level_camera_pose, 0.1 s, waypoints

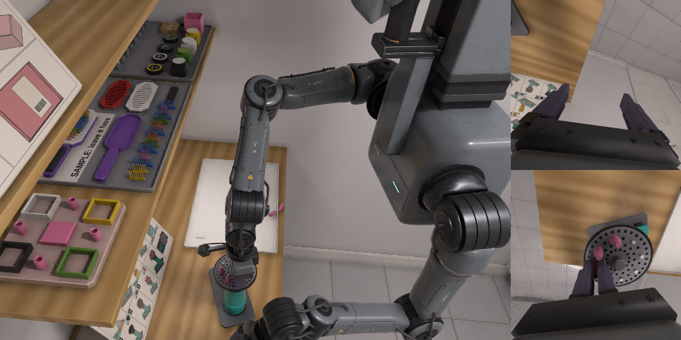R -4 967 626, 0 100 0, -23 0 97, 13. L -10 971 398, -46 88 -12, 13 -6 -99, 94. Base. Camera 1175, 3 67 74, 100 -4 0
R499742407500600500477500597013 L497743350454588488513494401094 B500500500

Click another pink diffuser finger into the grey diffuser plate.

R499742407500600500478500597020 L497743350454588489513494401094
